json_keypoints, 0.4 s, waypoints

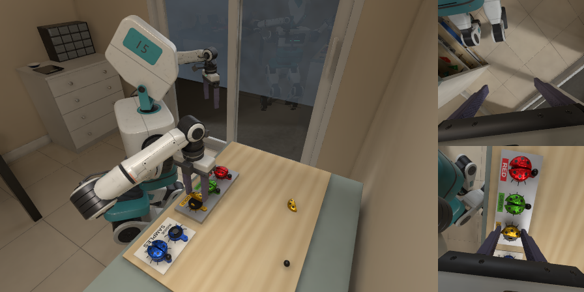R 120 -408 68, 0 0 -100, 56 -83 0, 55. L 440 200 89, 0 0 -100, 0 100 0, 128. Base. Camera -49 -956 672, 34 74 -58, 91 -42 -1
{"right": {"points": [120.1, -408.1, 187.9, 99.3, -376.9, 67.9, 141.3, -439.1, 67.9]}, "left": {"points": [439.9, 200.5, 208.8, 439.9, 274.5, 88.7, 439.9, 126.5, 88.8]}, "base": [0.0, 0.0, 0.000]}

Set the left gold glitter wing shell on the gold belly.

{"right": {"points": [119.9, -407.2, 176.2, 101.8, -380.1, 56.2, 138.3, -434.1, 56.3]}, "left": {"points": [439.9, 200.5, 208.7, 439.9, 274.5, 88.7, 439.9, 126.5, 88.8]}}
